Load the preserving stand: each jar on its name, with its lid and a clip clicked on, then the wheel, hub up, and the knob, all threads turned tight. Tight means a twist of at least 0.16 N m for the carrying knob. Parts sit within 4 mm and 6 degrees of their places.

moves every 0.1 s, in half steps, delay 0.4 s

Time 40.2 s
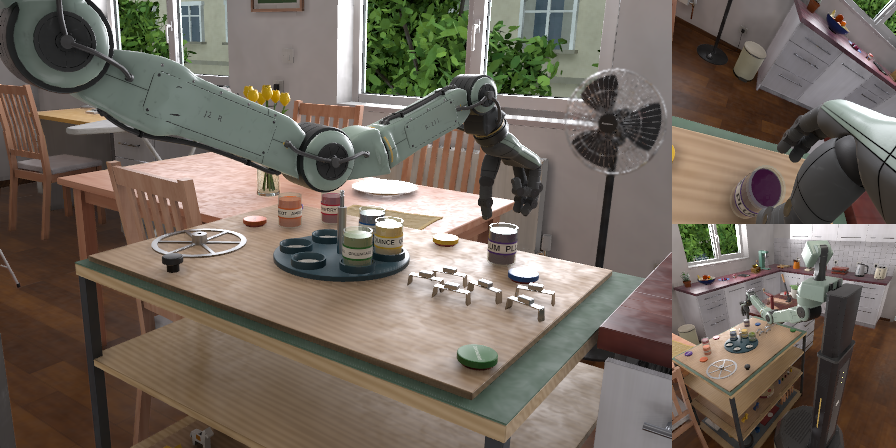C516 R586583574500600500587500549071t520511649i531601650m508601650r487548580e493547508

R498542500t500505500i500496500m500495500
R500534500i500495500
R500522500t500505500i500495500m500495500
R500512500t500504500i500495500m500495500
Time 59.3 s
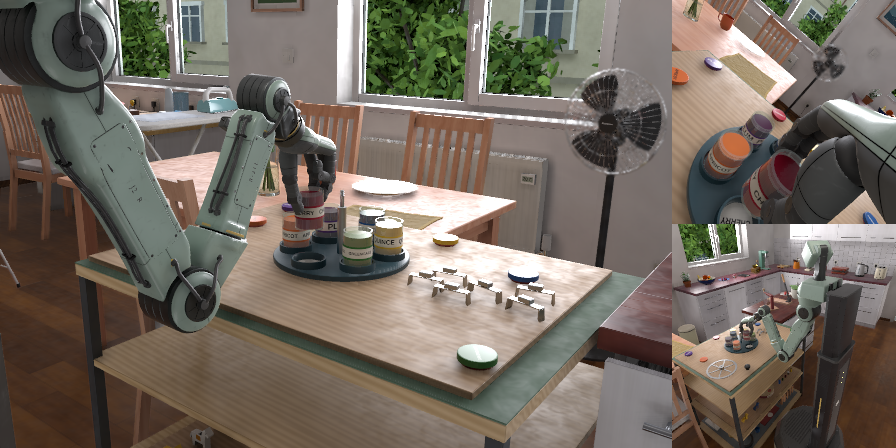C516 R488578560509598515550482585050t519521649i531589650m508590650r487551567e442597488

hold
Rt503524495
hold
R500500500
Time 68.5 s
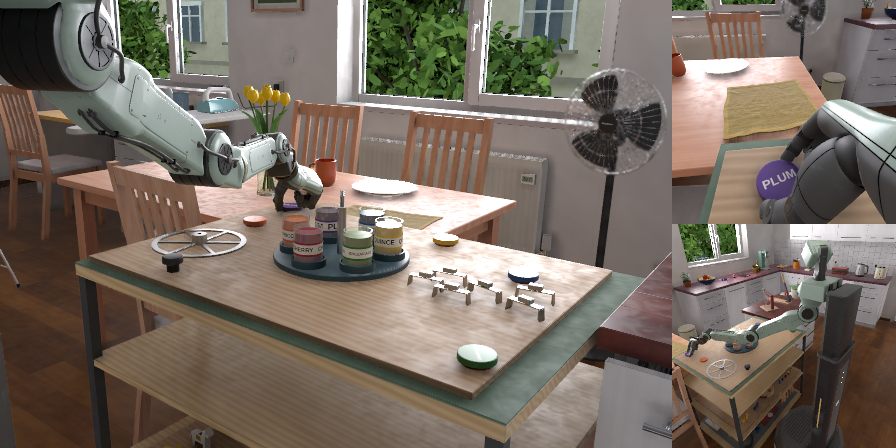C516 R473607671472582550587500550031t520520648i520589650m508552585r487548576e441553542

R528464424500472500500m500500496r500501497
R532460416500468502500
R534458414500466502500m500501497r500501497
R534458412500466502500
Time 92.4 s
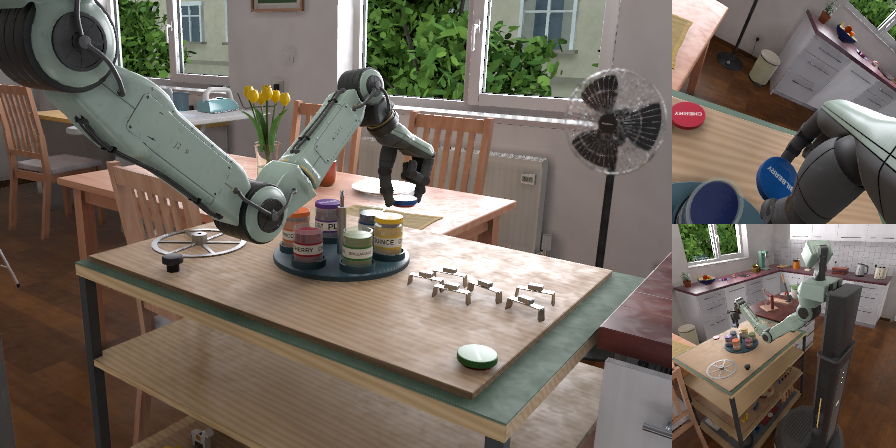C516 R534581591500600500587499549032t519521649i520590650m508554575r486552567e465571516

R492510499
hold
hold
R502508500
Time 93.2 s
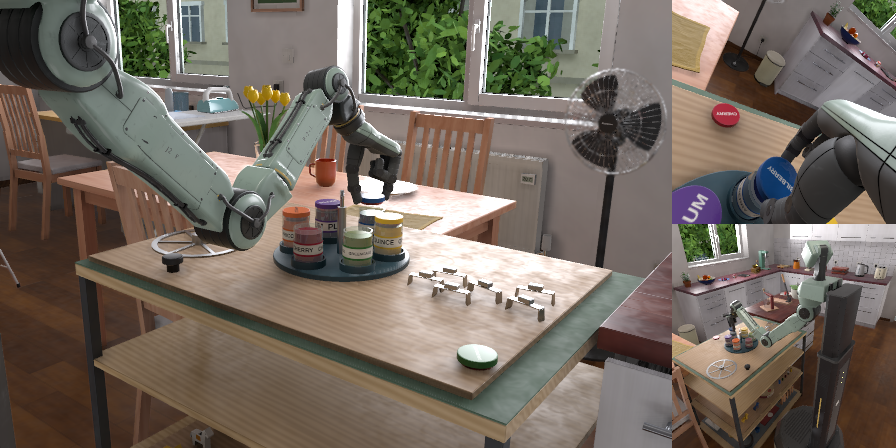C516 R520581595500600500587500549032t519521649i520590650m508554575r486552567e457574518

R500510500t500499500i500501500
R500506500
R500504500t500499500i500501500
R500504500i500501500
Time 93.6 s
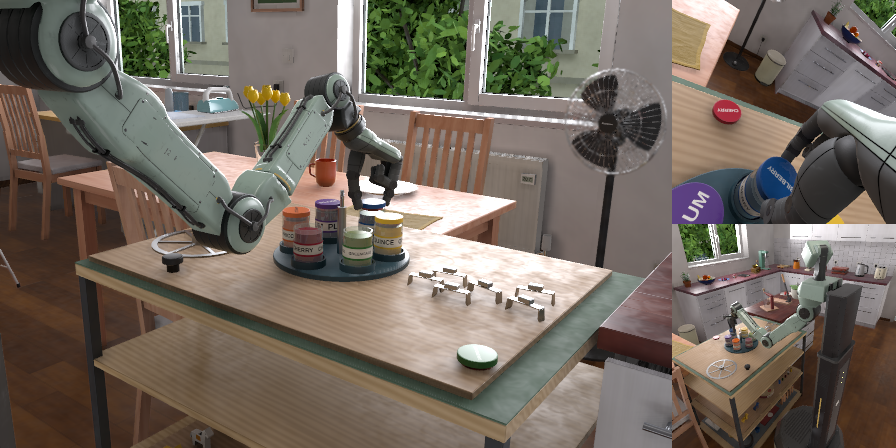C516 R521585595500600500587500549032t519521649i520590650m508554575r486552567e457576516

Rt500498500i500503500
Rt500494500i500507500m500499504r500498503
Rt500490500i500509500m500498508r501497507
Rt500493500m500498509r501497508
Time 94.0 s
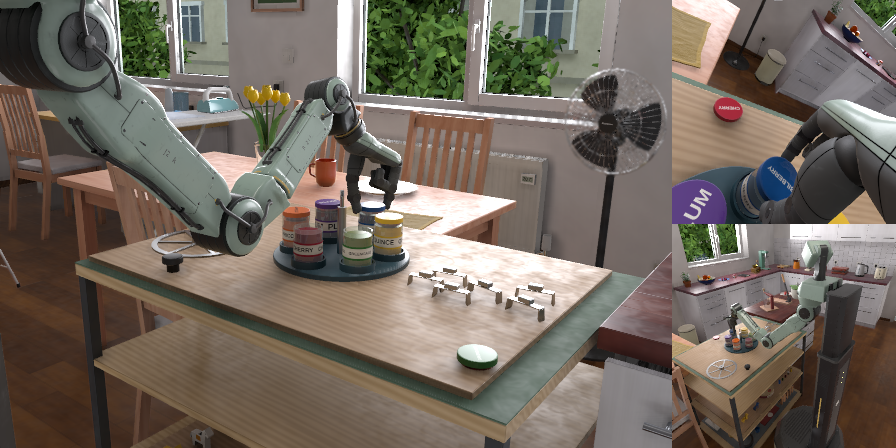C516 R521587595500600500587500549035t519518649i520592650m508554575r486552567e456576516

Rt500497500m500499508r501498508
R500488502m500500506r500499506
R498470506m500501504
R494466528502496502500m500501503
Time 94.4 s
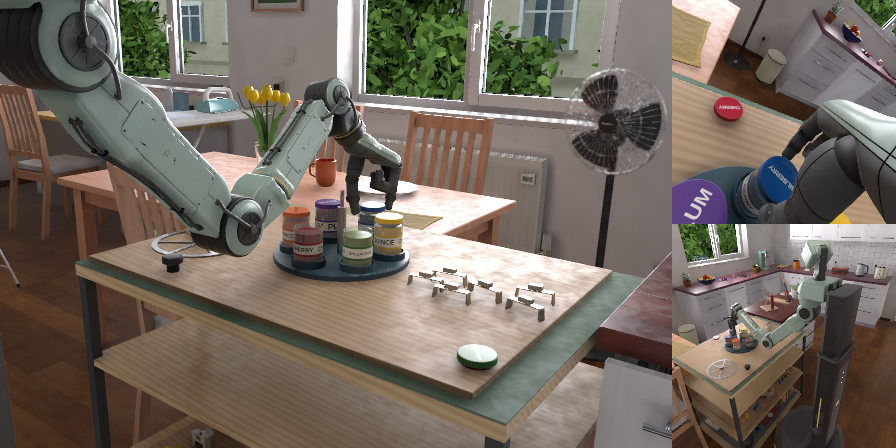C516 R521587595500600500587500549043t519513649i520598650m508553579r486550570e456576516

R490476555506494504500
R493496576510492505500
R498520586512490507500
R510536585512490507500
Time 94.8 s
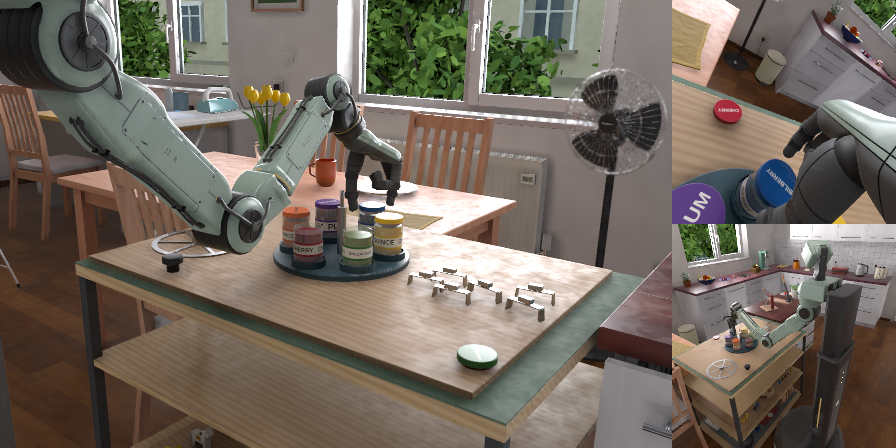C516 R521584595500600500587500549047t519510649i520601650m508552588r487548579e457575517

R522540580512490507500
R531538570512490505500
R536534559512492505500
R537532549510494505500
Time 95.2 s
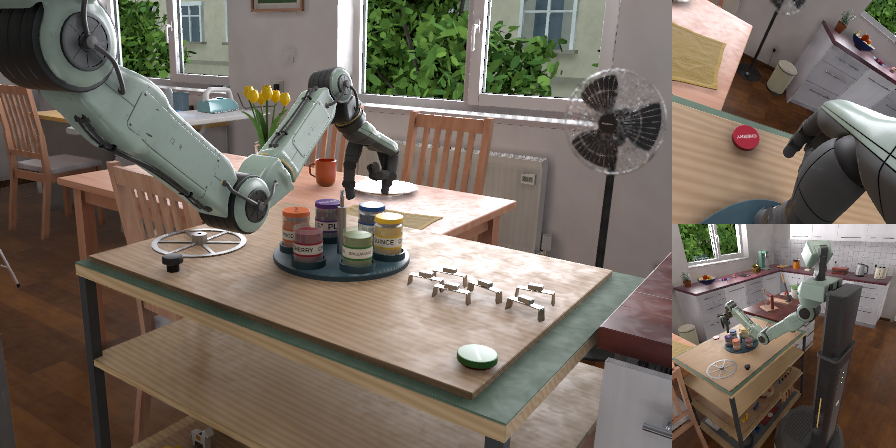C516 R519583611495600506584501555048t519510649i520601650m508553590r487548579e459568524

R535530543510494503500
R528528532508496503500
R519524517
R512516507504500498500
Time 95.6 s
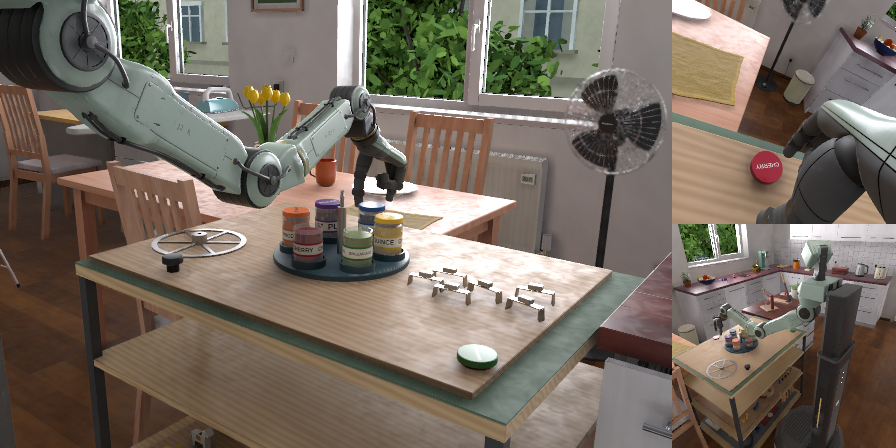C516 R525591627489599511579501561048t519510649i520601650m508553590r487548579e464558529

hold
hold
R500500500500500500500
hold
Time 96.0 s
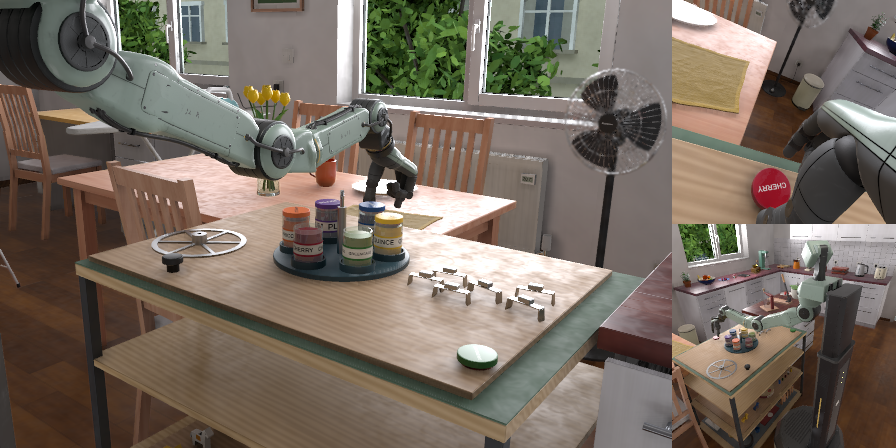C516 R530598634486598515577501563048t519510649i520601650m508553590r487548579e469547533

hold
R500510500
R500520500
R500526500
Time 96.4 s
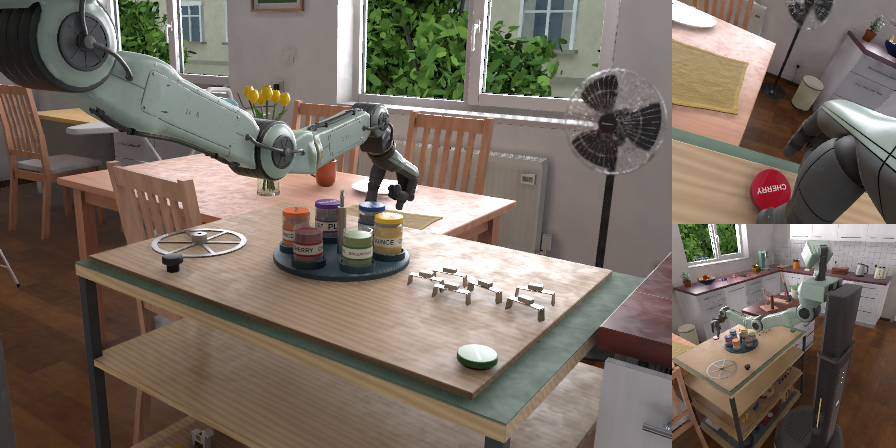C516 R531598635487598516577500564048t519510649i520601650m508553590r487548579e469547532

R500528500t500502500i500499500
R498526500t500505500i500495500
R498518500t500505500
R500512500t500505500i500495500
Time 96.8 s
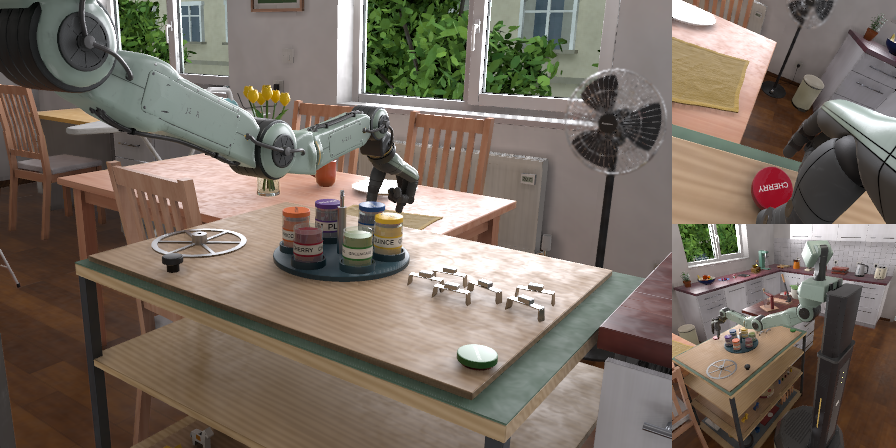C516 R531601635487598516577500564048t519510649i520601650m508553590r487548579e469547532

Rt500504500i500495500
R500502500t500504500i500495500
Rt500504500i500495500
Rt500504500i500495500
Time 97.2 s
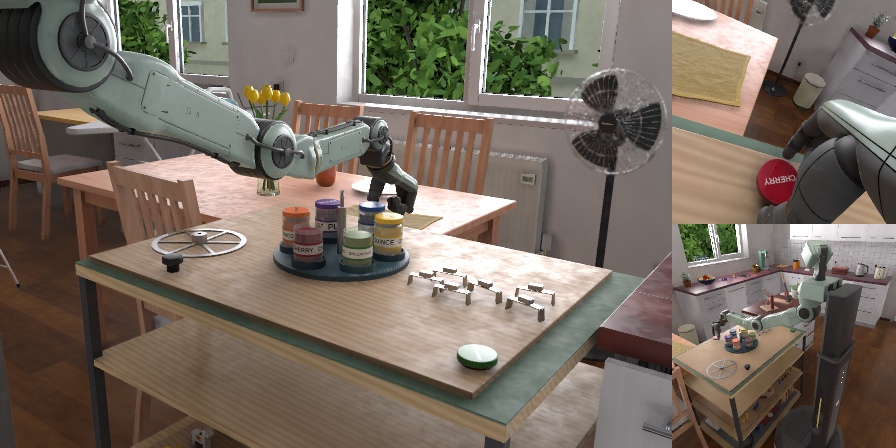C516 R531606635487598516577500564042t519514649i520598650m508553590r487548579e469548532

R500500500t500504500i500495500
Rt500506499i500494499m500500499
Rt501513498i501487498m500499496r500500497
Rt501519497i502481496r500500496
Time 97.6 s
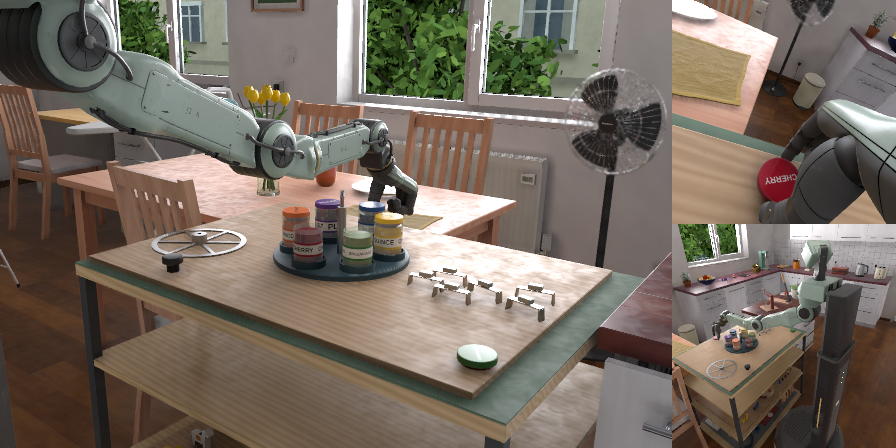C516 R531607635487598516577500564035t519518649i520592650m508553590r487548579e469547532

Rm500500496
Rt502520497i503480496m500500496r500500496
R500494500m500500496e500494500
R500484500m500500496r500500497e500484500
R500470500m500500496r500501497e500472500
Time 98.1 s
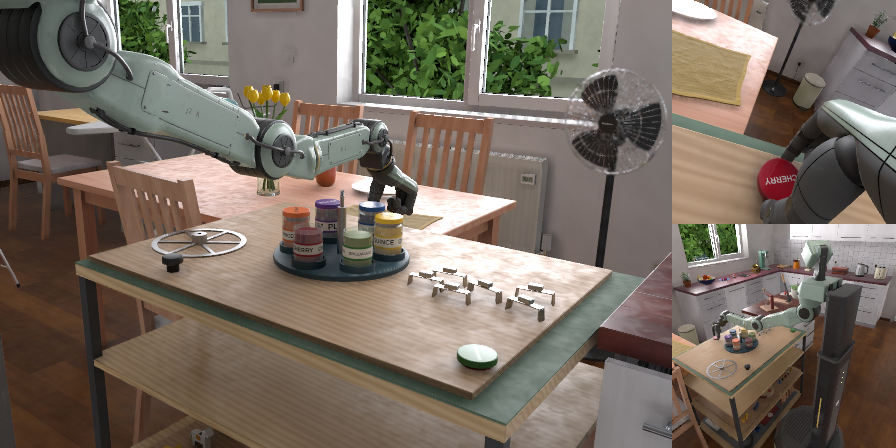C516 R531607635487598516577500564031t519520648i519590650m508552586r487548576e469547532

R500460498e500464498
R500452498m500500496r500501497e500460498
R500448500e500460500
R500458500t501520496m500501498r500501498e500462500
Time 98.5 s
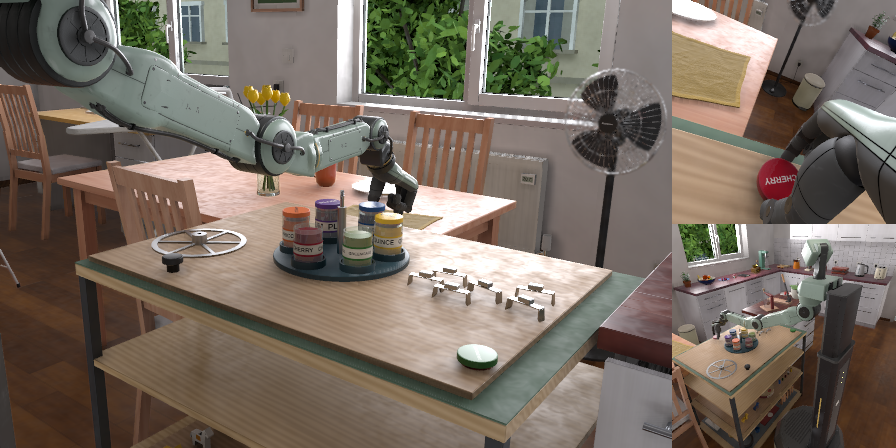C516 R531605635487598516577500564031t520520649i520589650m508552581r487548573e469546532

R500464500e500462500
R500462500m500502499r500502499e500462500
R500460500e500462500
R500464500e500462500
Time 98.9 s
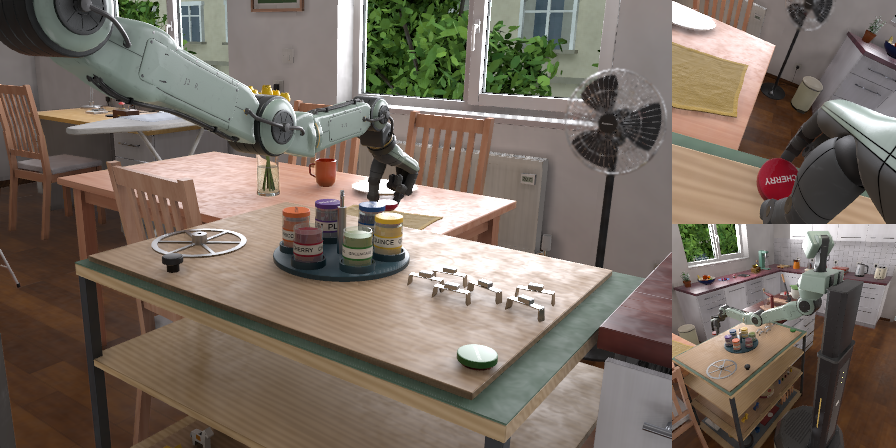C516 R531594635487598516577500563031t520520649i520589650m508552577r487549569e469537532

R500466500e500462500
R500462500e500464500
R500462500e500464500
R500464500e500464500
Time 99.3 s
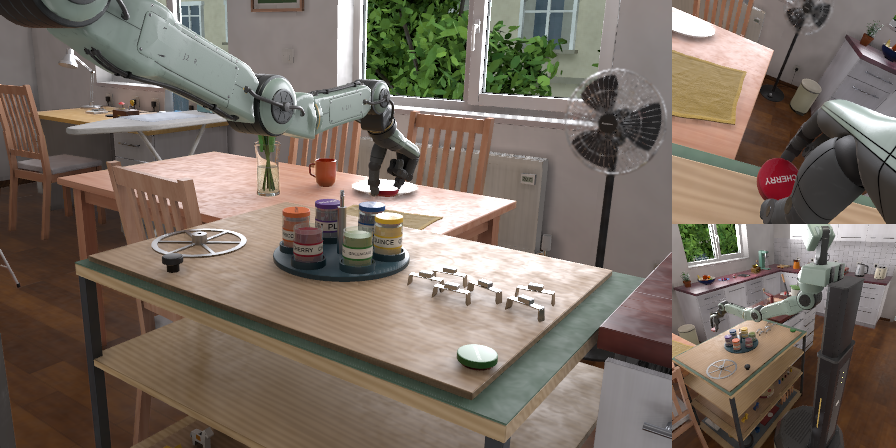C516 R531585635487598516577500564032t520520648i520590650m508554576r487551568e469529532

R500466500e500464500
R500464500e500464500
R498464500e500464500
R498462500e500462500
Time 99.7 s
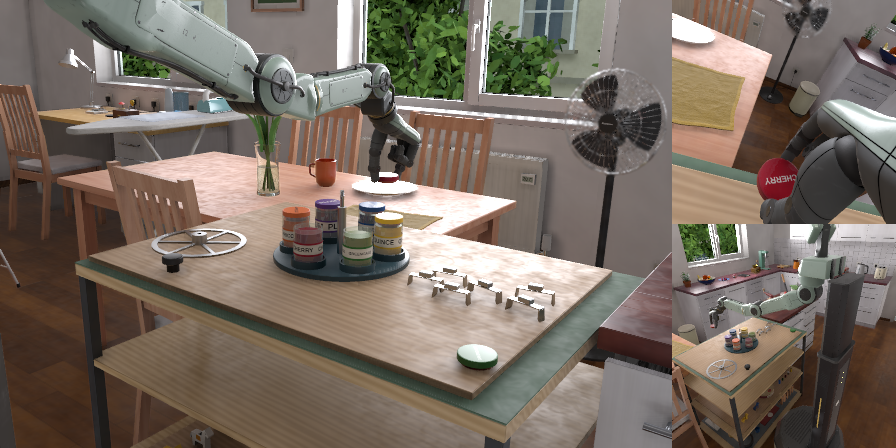C516 R531577635487598516577500564032t520520648i520590650m508554576r487551568e469521532

R500462498e500462500
R500464498e500460500
R500472500e500458500
R500482500e500470500
